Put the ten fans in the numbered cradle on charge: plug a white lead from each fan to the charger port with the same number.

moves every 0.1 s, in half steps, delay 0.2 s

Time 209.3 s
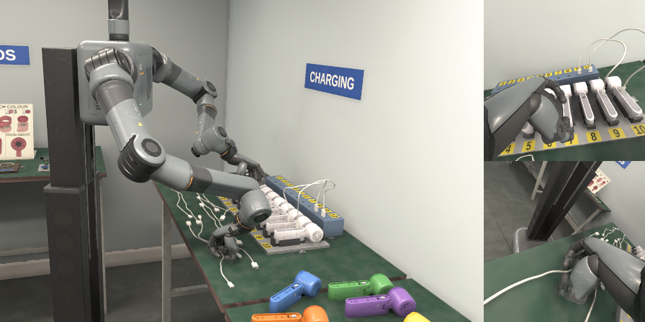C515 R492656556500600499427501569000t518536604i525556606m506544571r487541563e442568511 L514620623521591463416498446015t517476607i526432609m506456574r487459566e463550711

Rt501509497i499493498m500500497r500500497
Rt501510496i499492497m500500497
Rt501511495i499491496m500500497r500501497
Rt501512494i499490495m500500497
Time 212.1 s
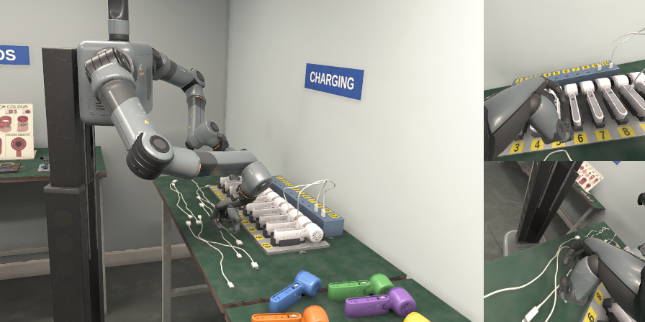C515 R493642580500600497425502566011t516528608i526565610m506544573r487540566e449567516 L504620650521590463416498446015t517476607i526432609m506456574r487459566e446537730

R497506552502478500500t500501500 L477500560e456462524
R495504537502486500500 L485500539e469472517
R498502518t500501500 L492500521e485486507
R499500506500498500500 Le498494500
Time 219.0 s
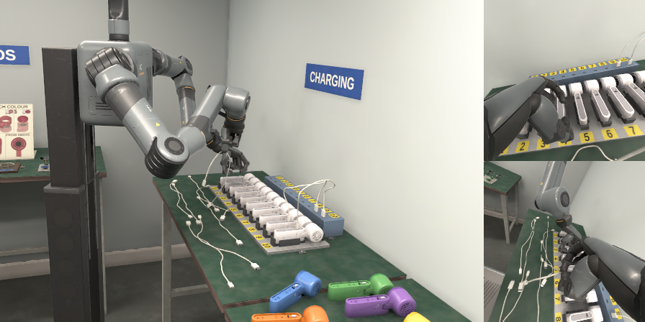C515 R489587621484599497512505599000t518538607i524550609m506545563r486543556e456568525 L499620664521591463416498446015t517476607i526432609m506456574r487459566e435528736

R480466526 L498502498
R475468532 L491510489
R475466530 L480520480
R483464518 L465536465500502498500
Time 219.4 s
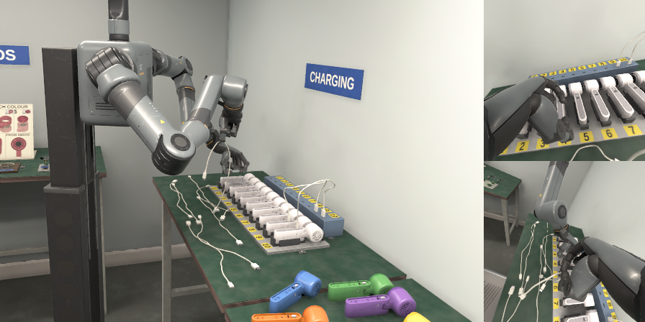C515 R486579626484599497512505599000t518538608i524550609m506545563r486543556e460567529 L498621663521591463416498446015t517476607i526432609m506456574r487459566e436529735

R494462505 L454548454
R500458500 L453546450
R500456500 L458540457
R500464500 L469530471
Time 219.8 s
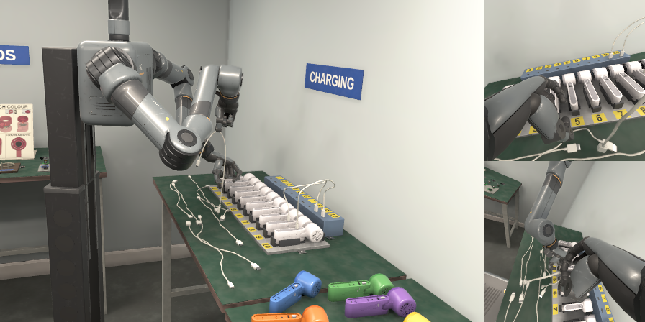C515 R484571629484599497512505599000t518538608i524550609m506545563r486543556e464564532 L490630654521590463415498447015t517476607i526432609m506456574r487459566e437541732

R500474500 L480520482
R500486500 L491508491
Le510498497
R500500500
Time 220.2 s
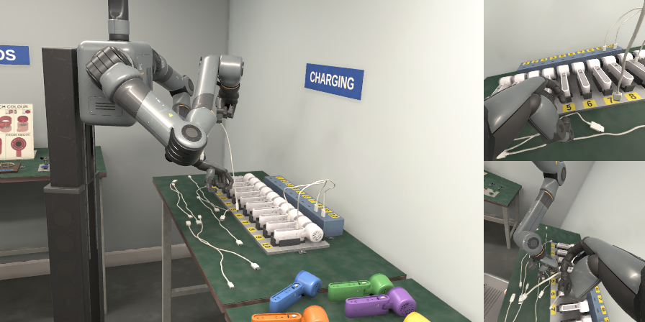C515 R484565629484599497512505599000t518538608i524550609m506545563r486543556e466562533 L485635650522590463415498447015t517476607i526432609m506456574r487459566e438547730

hold
L500500500
hold
hold
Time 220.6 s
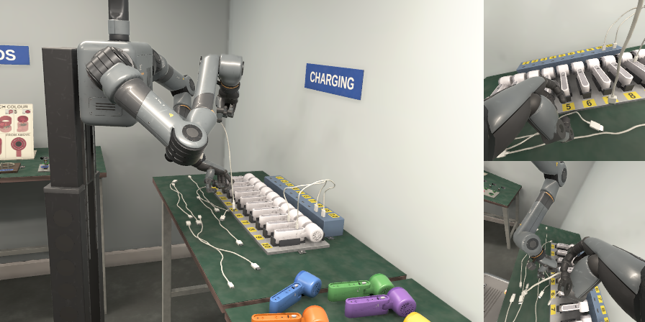C515 R484565629484599497512505599000t518538608i524550609m506545563r486543556e466562533 L485635649521590463415498447015t517476607i526432609m506456574r487459566e439547729

hold
hold
hold
hold
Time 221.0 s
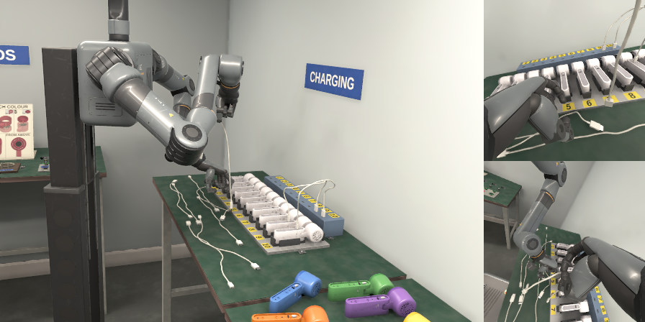C515 R484565629484599497512505599000t518538608i524550609m506545563r486543556e466562533 L485635649521590463415498447015t517476607i526432609m506456574r487459566e439547729

L511504485498506498500
L523510464496512498500
L537516443492518497500
L546522430490524495500
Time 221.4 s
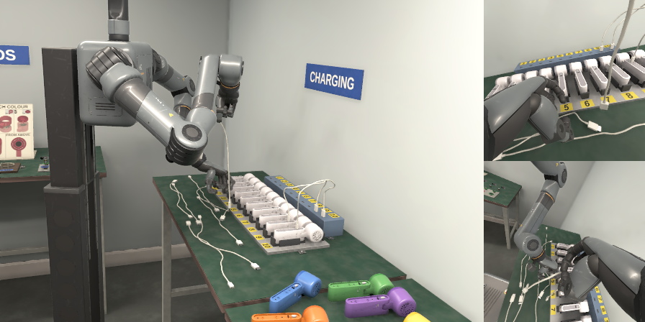C515 R483565629484599497512505599000t518538608i524550609m506545563r486543556e466562533 L487635647521590461414498450015t517476607i526432609m506456574r487459566e439547729

L548522428490524495500e539526464
L542518434492522497500e527528468
L532512451494516499500e506528477
L517508470494510499500
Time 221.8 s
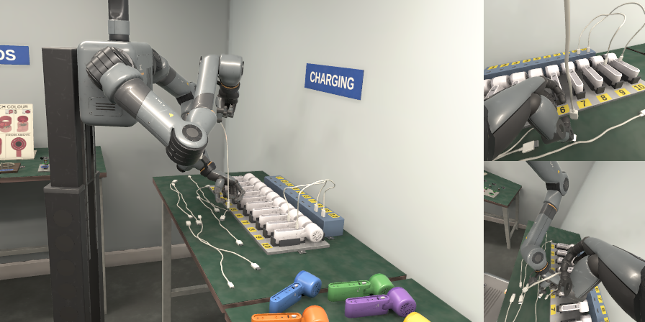C515 R484565629484599497512505599000t518538608i524550609m506545563r486543556e466562533 L496640632517586452407498465015t517476607i526432609m506456574r487459566e446553722

L509504487
hold
hold
hold
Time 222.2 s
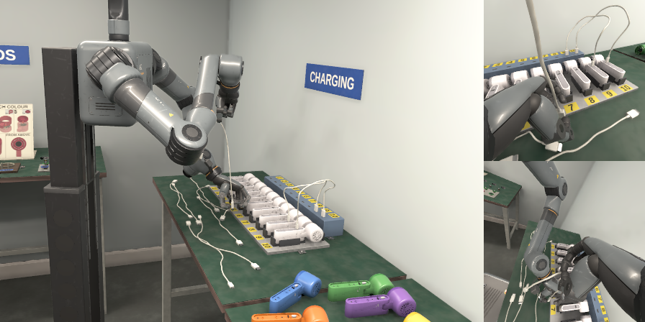C515 R483565629484599497512505599000t518538608i524550609m506545563r486543556e466562533 L500641626514584448404498471015t517476607i526432609m506456574r487459566e447558719

L498498522504504500500
L496498545508510499500
L495498553510516499500
L494496549510520499500
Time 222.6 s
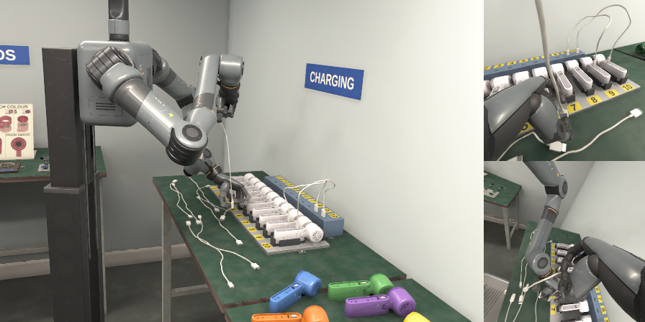C515 R484565628484599497512505599000t518538608i524550609m506545563r486543556e466562533 L499641631513586450403499474015t517476607i526432609m506456574r487459566e446555722

L496496520508520499500
L499498492504514500500e512490499
Le514496495
L501500494500502500500
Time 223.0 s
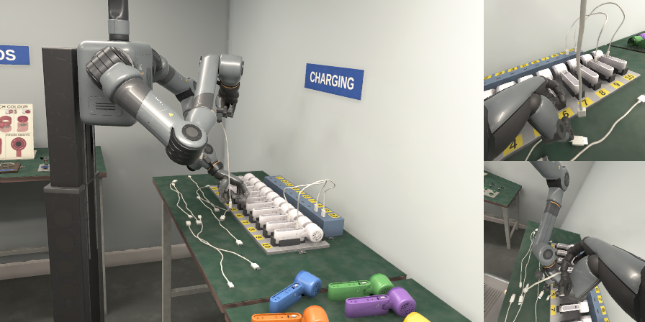C515 R483565629484599497512505599000t518538608i524550609m506545563r486543556e466562533 L498641636507588454401501487015t517476607i526432609m506456574r487459566e446549725

hold
hold
hold
hold
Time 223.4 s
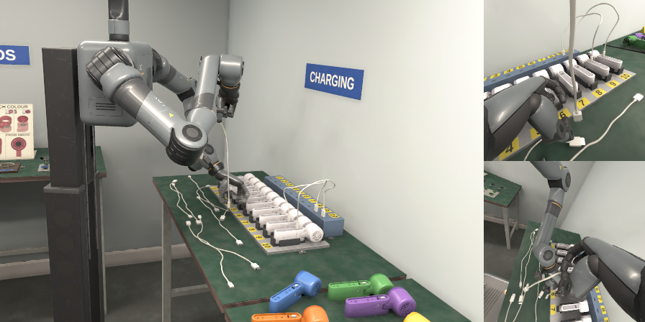C515 R484565629484599497512505599000t518538608i524550609m506545563r486543556e466562533 L498641636507588454401501488015t517476607i526432609m506456574r487459566e446549725

hold
hold
hold
hold
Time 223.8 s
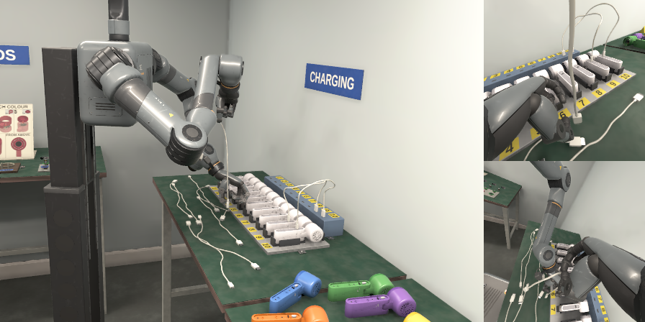C515 R484565628484599497512505599000t518538608i524550609m506545563r486543556e466562533 L498641635507589454401501488015t517476607i526432609m506456574r487459566e446549725

hold
hold
hold
L493498513
L484498523502500502500
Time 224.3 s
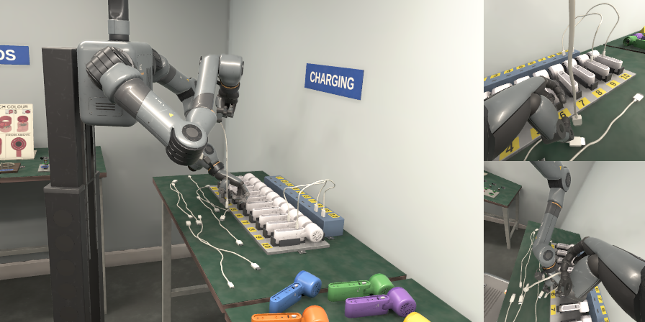C515 R484565629484599497512505599000t518538608i524550609m506545563r486543556e466562533 L498641635507588454401501488015t517476607i526432609m506456574r487459566e446549725

L474498526504500504500
L466500521505500506500
L474500504
L489498489
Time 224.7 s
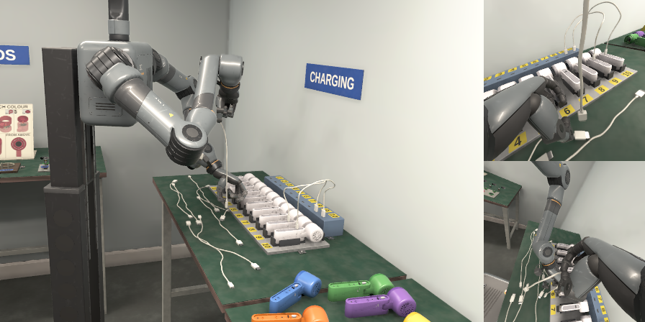C515 R484565629484599497512505599000t518538608i524550609m506545563r486543556e466562533 L494640640505589456401499488015t517476607i526432609m506456574r487459566e443546728

L497498486
L499500494
hold
hold
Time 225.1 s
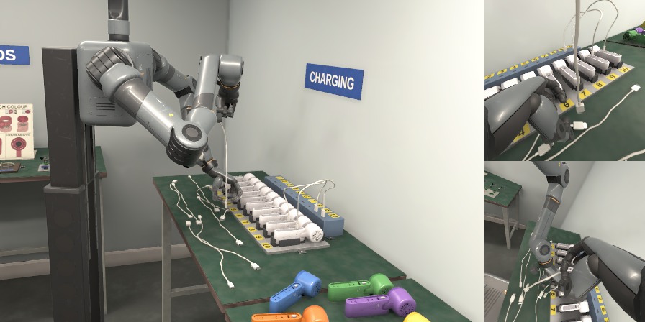C515 R484565629484599497512505599000t518538608i524550609m506545563r486543556e466562533 L492640639504590456401498488015t517476607i526432609m506456574r487459566e443547727

L502498478500500502500t500498500i500503500e517506488
L502498456t500495500i499505500e530514477
L502498460502500504500e524514480
L502500478i499505500e513508489
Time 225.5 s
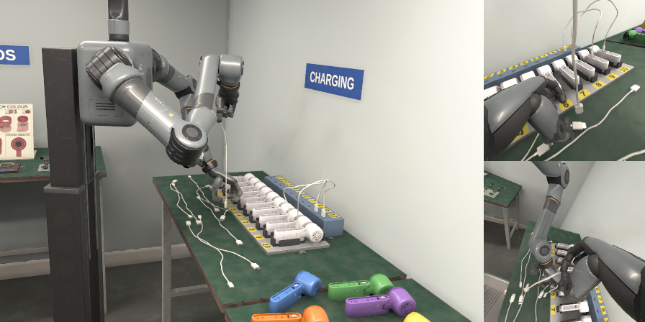C515 R483565629484599497512505599000t518538608i524550609m506545563r486543556e466562533 L492640636503590456401498488014t517475607i526433609m506456574r487459566e446548725

L499500492i499505500
Lt500499500i499505500
L498498500t500498500i499505500
Lt500497500i499505500
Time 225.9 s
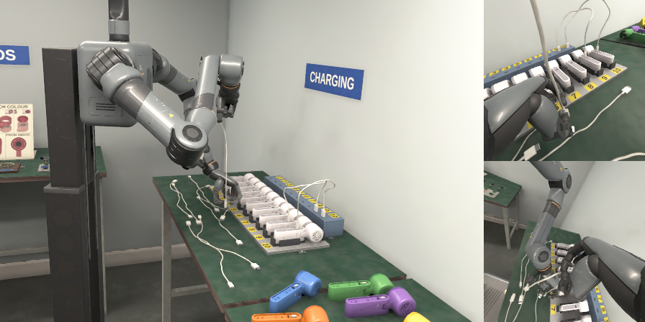C515 R484565628484599497512505599000t518538608i524550609m506545563r486543556e466562533 L492640631502590457401496488006t517471607i525440609m506456574r487459566e448550723

Lt500497500i499505500
Lt500496500i499505500
Lt500496500i499505500
Lt501500500i500501499
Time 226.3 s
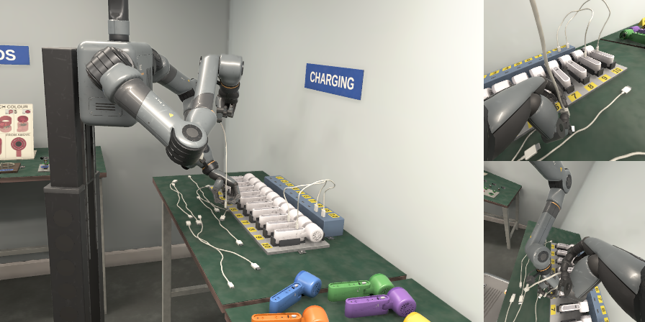C515 R484565629484599497512505599000t518538608i524550609m506545563r486543556e466562533 L492640631502590457401496488000t517468607i525446609m506456574r487459566e448550723

Lt501495497i499506496m500500499r500500499
Lt502489494i499510492m500500497r500500497
R509502485 L511488489500494500500t502484492i499514490
R519506468 L524474478500488500500m500500497r500500497
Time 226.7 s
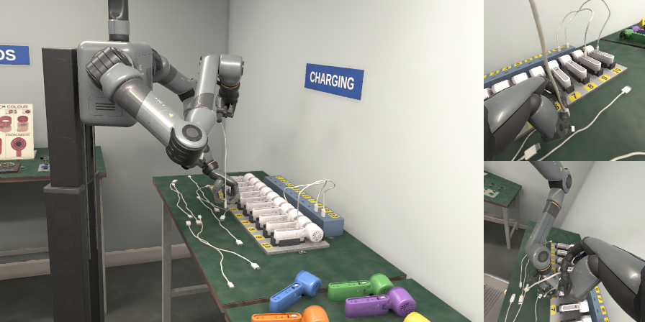C515 R483565629484599497512505599000t518538608i524550609m506545563r486543556e466562533 L492640631502590457401496488000t517467608i524447609m506456574r487459566e448550723

R534512449500502498500 L543458466500480500500t503484492i499515490m500500497r500500497
R546516434500504496500 L563452462502472500500m500500497e543506464
R556518429500504496500 L577452467502472500500m500500497r500500497e549502460
R562518430500504498500 L586460478502474500500m500500497r500500497e545498460
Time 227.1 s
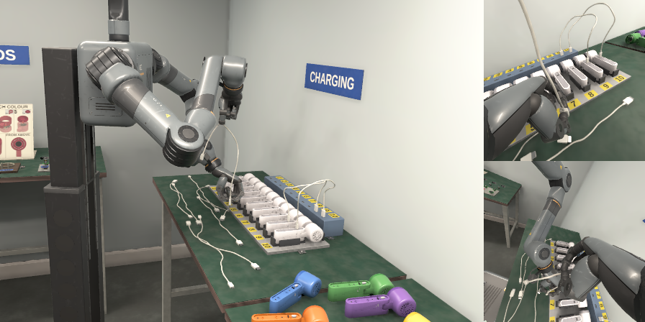C515 R488566623484599497512505599000t518538608i524550609m506545563r486543556e464562529 L497635628506590457402496479000t516466607i524448609m506456570r487459562e451550721

R567518440500504498500 L594470492502478500500e539494464
R572518450500506496500 L597478502502482500500t504484492m500500497r500499497e535492469
R579518461 L597488512500486500500e530492473
R584516475500504496500 L598494520500488500500e524492478
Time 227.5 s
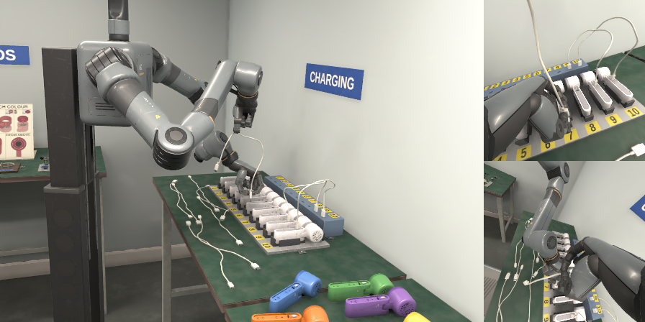C515 R501570608486599498516504599000t518538608i524550609m506545563r486543556e459562521 L516626622514591460408497461000t516466607i524448609m506456567r487459559e461550712

R588514494500504496500 L599500526500492498500m500499498r500499499e522492478
R587514512500504496500 L597504528500494498500e522494476
R584512525 L593508530502494500500e522496472
R579512529500502498500 L591510530502494500500e521500468
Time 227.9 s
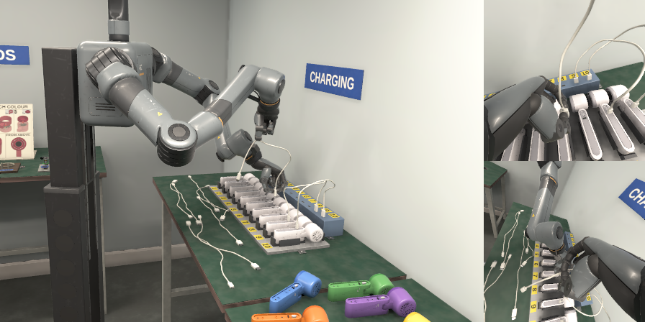C515 R519574602488599498519504598000t518538608i524550609m506545563r486543556e463559522 L537625626517591462412497453000t516466607i524448609m506456564r487458557e467548707

R569512526500502496500 L581514527500494498500e519504466
R558516521500502496500 L570516520500496498500
R544518518 L554518515500496500500
R531520513500502498500 L539520513
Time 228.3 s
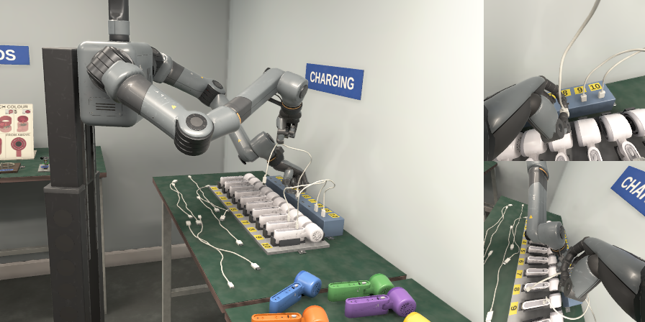C515 R538577608490599498521504598000t518538608i524550609m506545563r486543556e473553534 L559628633519591463414497449000t516466607i524448609m506455563r486457556e472548699

R519516508 L523518508
R508512503 L510516503
R502508500 L502510502
hold
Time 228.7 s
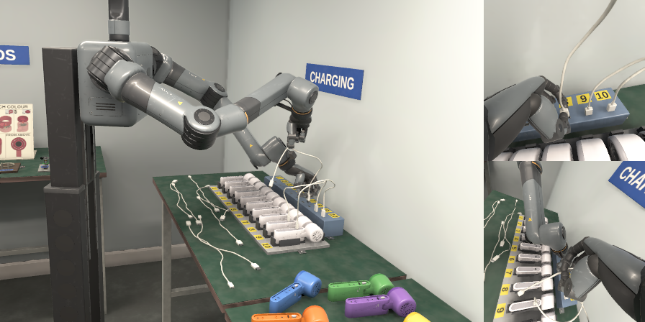C515 R544581610491600498522504598000t518538608i524550609m506545563r486543556e475553538 L567632635519591463415496447000t516466607i524448609m506455563r486457556e473551694

hold
hold
L500500500
hold
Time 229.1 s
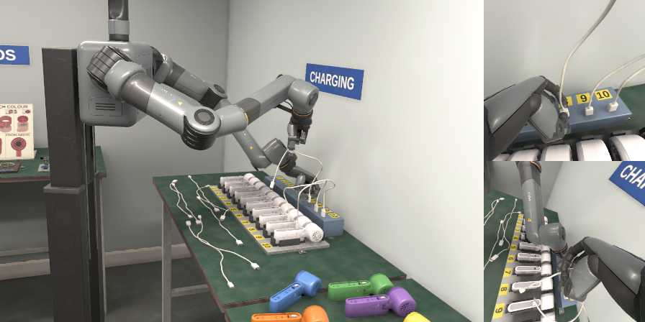C515 R544582610491600498522504598000t518538608i524550609m506545563r486543556e475553538 L567633635519591463415497447000t516466607i524448609m506455563r486457556e473551693

hold
L500502500502496498500
L502504500502494498500
L502504498502494498500
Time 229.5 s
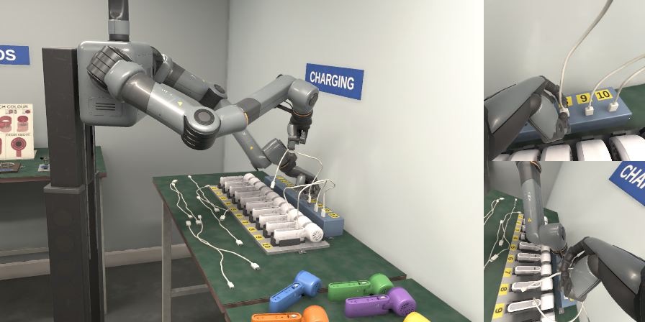C515 R544582610491600498522504598000t518538608i524550609m506545563r486543556e475553538 L567633635520591463415497447000t516466607i524448609m506455563r486457556e473552693

L502504500
L500506500500498500500
L500508500
L500510500
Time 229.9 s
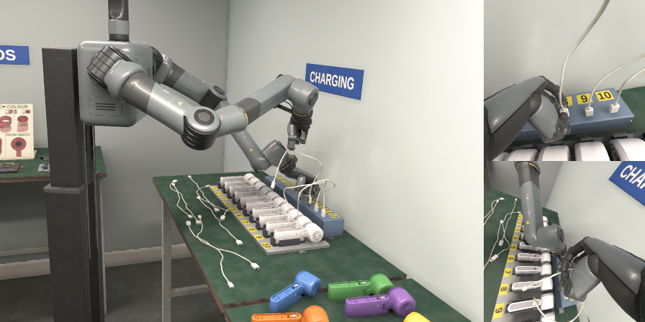C515 R544582610491600498522504598000t518538608i524550609m506545563r486543556e475553538 L568634635522591465417499444000t516466607i524448609m506455563r486457556e473553691

L498512502
L498508502
hold
hold
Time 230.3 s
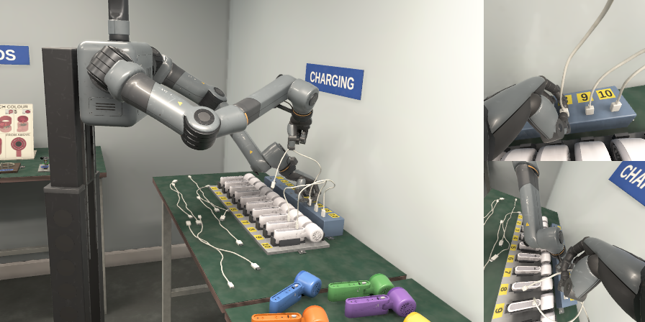C515 R544582610491600498522504598000t518538608i524550609m506545563r486543556e475553538 L568636635522591465417499444000t516466607i524448609m506455563r486457556e473554691

L498510500
L498518500
L496520502500502500500
L496518502
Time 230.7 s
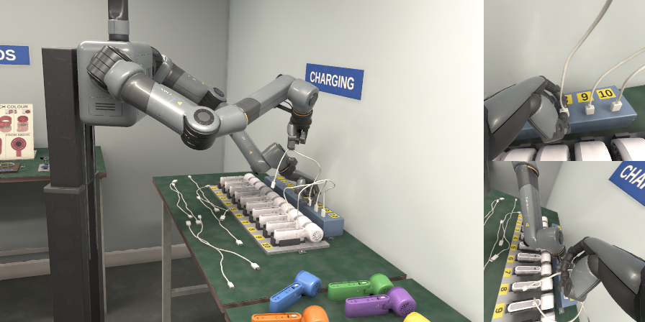C515 R544582610491600498522504598000t518538608i524550609m506545563r486543556e475553538 L568636635522591465417499444000t516466607i524448609m506455563r486457556e473554690

L496520502e499504494
L496522502e499504494
Le499506494
hold
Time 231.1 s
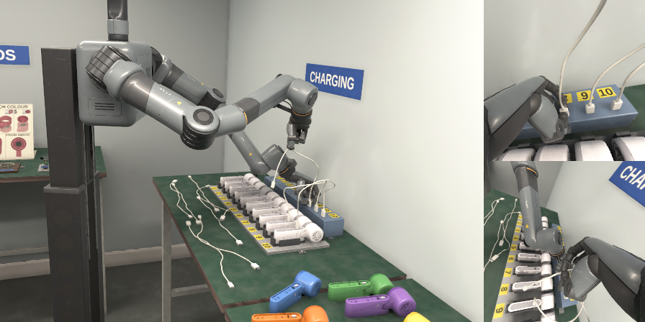C515 R544581610491600498522504598000t518538608i524550609m506545563r486543556e475553538 L568637635523591464417499445000t516466607i524447609m506455563r486457556e473555690

R504502502 L496514500
L498508498
hold
Lt505484493i499516489
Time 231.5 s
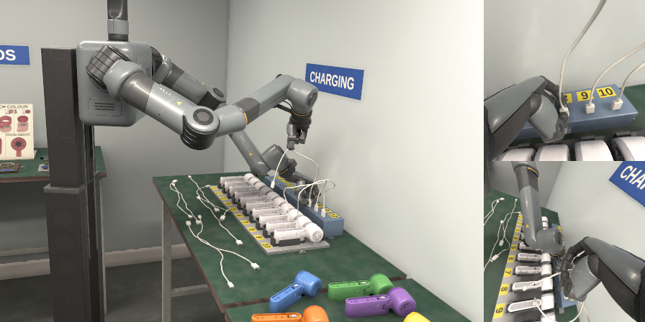C515 R544582610491600498522504598000t518538608i524550609m506545563r486543556e475553538 L568637635522591465417499445000t516466607i524447609m506455563r486457556e473554690

hold
hold
L498504500t503488495i499512492
L500500500t501496498i500505497
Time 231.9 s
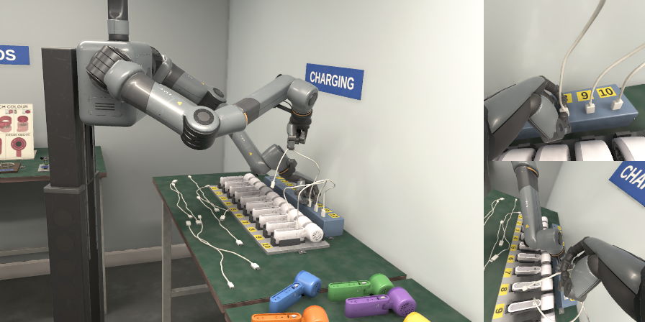C515 R544582610491600498522504598000t518538608i524550609m506545563r486543556e475553538 L568637635522591465417499445000t517466607i524447609m506455563r486457556e473554690

Lt500501500i500499500
L498498502t500502500
L495490512t500502500i500498500
L488478527t500503500i500498500
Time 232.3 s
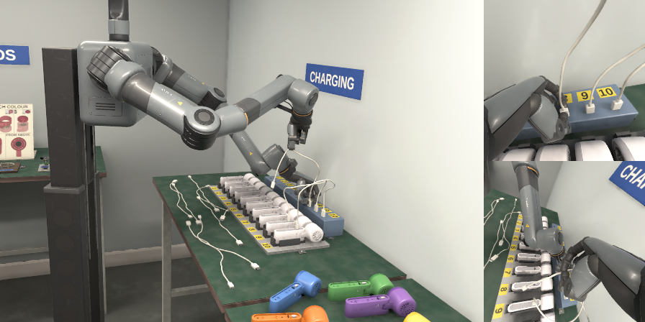C515 R544582610491600498522504598000t518538608i524550609m506545563r486543556e475553538 L568637635522591465417498445000t517467607i525446610m506455563r486457556e473554691

L467464531498498500500t500506501i501493499m500500502r500501502
L446456525498496500500t500510501i501486499m500500506r500501505e482470566
L428458500500494500500t500508500m500502507r500501505e481474554
L418464477500492500500t501504499m500501507r500501505e481486538
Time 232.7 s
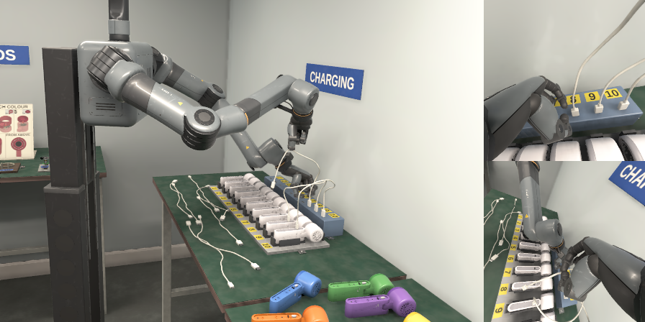C515 R544582610491600498522504598000t518538608i524550609m506545563r486543556e475553538 L563632640522591464417498444006t516471608i525442609m506455564r487458557e471551698

L414468463500490500500t501500499m500500506r500501505e484496525
L416472459500490500500t501499500r500501505e489502515
R496500504500502500500 L418474453500490500500e494510501
R493500513500506500500 L421476449502488498500m500500501e501518486
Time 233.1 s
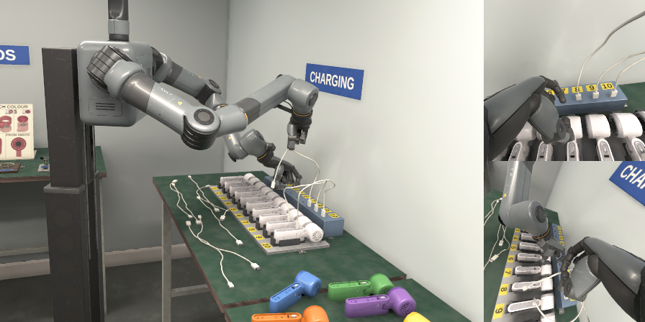C515 R544582610491600498522504598000t518538608i524550609m506545563r486543556e475553538 L545624636525591466421499438016t517477607i526431609m506456573r487460564e467548707

R486504523500510500500 L435478441505484494500m500500501e511526465
R481506530500512500500 L448484438509484493500
R479506534500514500500 L469490448509488493500
R479506534500514500500 L485496463506492495500
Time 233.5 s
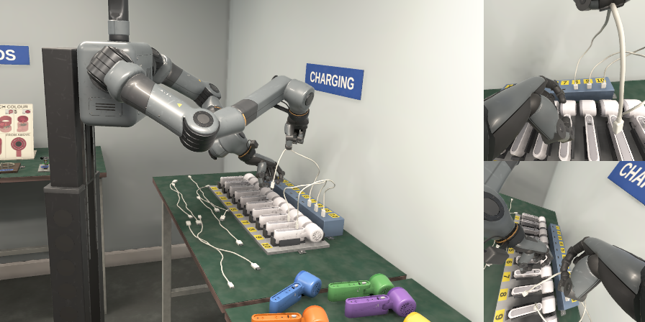C515 R542582614491600499527504596000t518538608i524550609m506545563r486543556e474554538 L530619625531590471428503431016t518476607i526431609m506456575r487460567e467551705

R483504530500512500500 L495500484504494498500
R486504525500510500500 L498500496
R490502519 L500500500500500500500
R493502511500504500500
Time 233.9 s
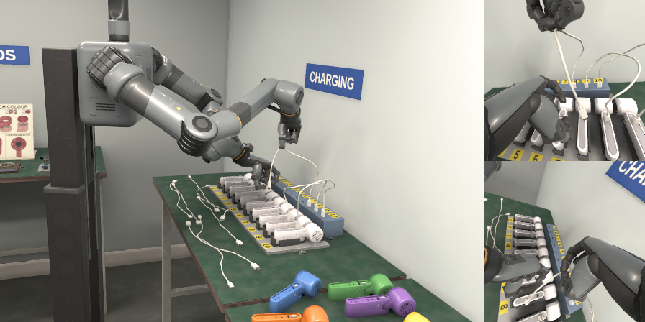C515 R538583620491600499536504593000t518538608i524550609m506545563r486543556e472557539 L527618619536591477432508427016t518476607i526431609m506456575r487460567e469556696

hold
hold
hold
hold
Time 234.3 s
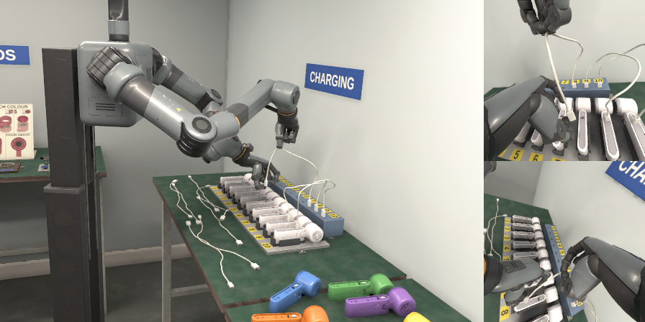C515 R537584622491600500539504592000t518538608i524550609m506545563r486543556e472558540 L528618619536590477432508427016t518476607i526431609m506456575r487460567e469556696

L492500505492502503500
L487500509483502508500
L481500514475504512500e478486548
L477500516469506517500
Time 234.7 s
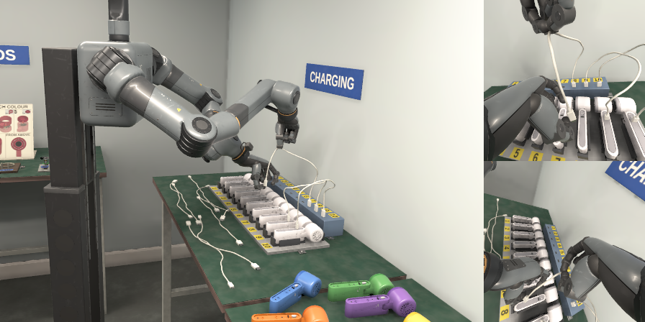C515 R537584622491600500538504592000t518538608i524550609m506545563r486543556e472558540 L526618620533590471431501427016t518476607i526431609m506456575r487460567e468556699

L479500516465506517500
L481500512465506517500
L486500505467506515500
L492498497471508511500
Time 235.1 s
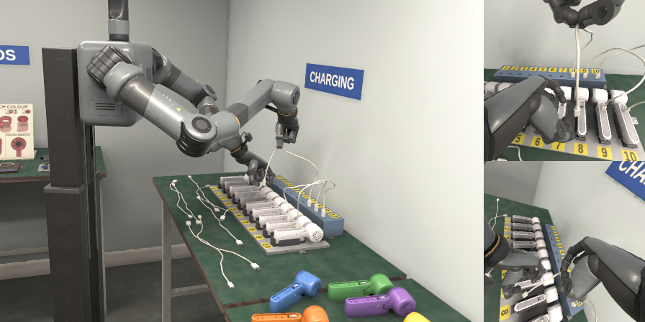C515 R537584622491600500538504592000t518538608i524550609m506545563r486543556e472558540 L521618622520583448430476433016t518476607i526431609m506456575r487460567e461553711

L501496488479508508500
L509494483488506503500e504492502
L507494487494502501500
hold
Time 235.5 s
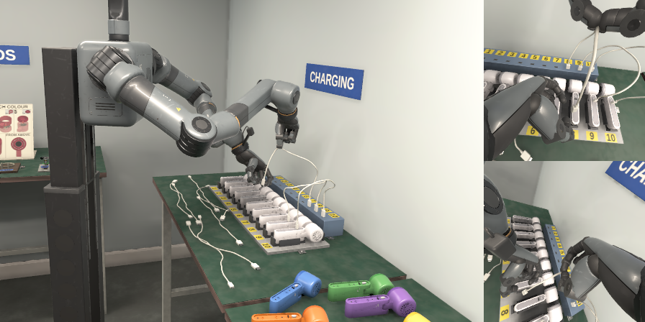C515 R537584622491600500538504592000t518538608i524550609m506545563r486543556e472558540 L521616620513575435428461442016t518476607i526431609m506456575r487460567e458551715

L500500500
hold
hold
hold
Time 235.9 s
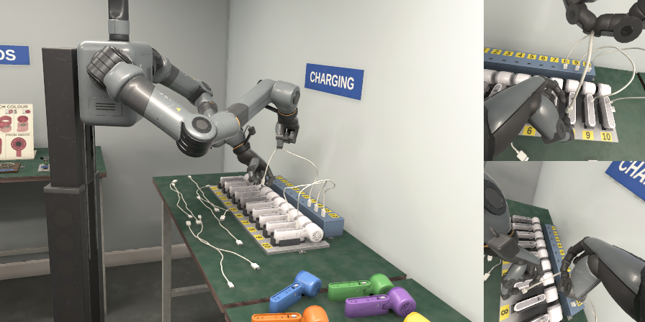C515 R537584622491600500538504592000t518538608i524550609m506545563r486543556e472558540 L521616619513574434429461442016t518476607i526431609m506456575r487460567e458551715

L497500506506502499500
L493498517514502499500
L490494523522502496500
L488492525528502496500
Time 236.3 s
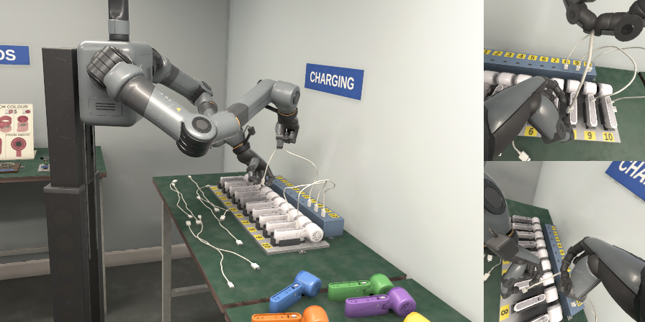C515 R537584622491600500538504592000t518538608i524550609m506545563r486543556e472558540 L521616621512577438428464441016t518476607i526431609m506456575r487460567e458550715

L488492523532504495500
L489492517532504495500e521486488
L495492508530502495500
L498494498524500496500
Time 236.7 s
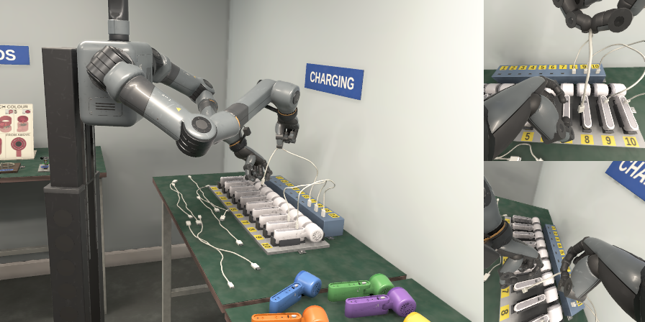C515 R537584622491600500538504592000t518538608i524550609m506545563r486543556e472558540 L518615626514588455425480436016t518476607i526431609m506456575r487460567e461547714

L503498490516498497500
L507500483510498499500
L505500488
hold
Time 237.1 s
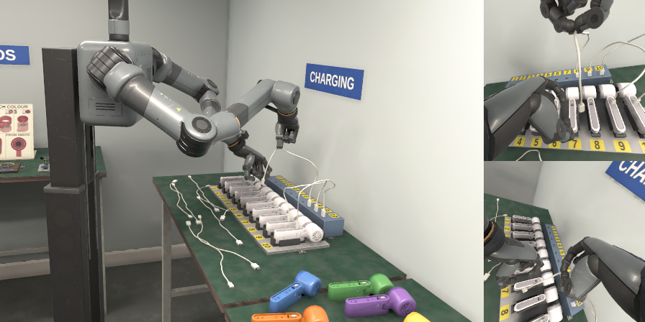C515 R537584622491600500538504592000t518538608i524550609m506545563r486543556e472558540 L519615625517593468426490434016t518476607i526431609m506456575r487460567e465548709

hold
hold
L510500481500498502500t500495500i500505500
L519500464501496506500
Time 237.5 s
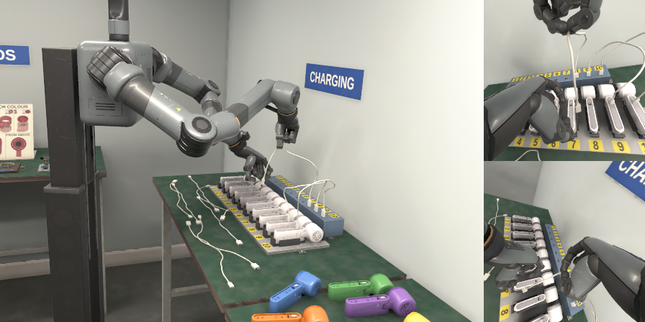C515 R537584622491600500538504592000t518538608i524550609m506545563r486543556e472558540 L519614624517593468426490434016t518476607i526431609m506456575r487460567e466549708

L517500468501496508500
L510500481501496506500i500505500
L503498494500496504500
Lt500499500i500505500
